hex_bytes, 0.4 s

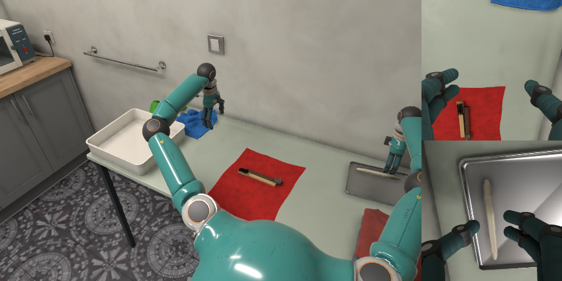R 645 837 852, 0 100 1, -47 1 -88, 30, tips 0 -24 145, 12 23 146, -12 23 146. L -25 715 1070, 9 99 14, 56 -17 81, 85, tips 0 52 146, 12 -50 147, -12 -50 147. Base. Camera 899, -4 61 79, 100 6 0

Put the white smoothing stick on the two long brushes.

7588098B17FD7FB7D5C3C80080080080080080080080080080080080080080080053C800800800800800800800800800800800800
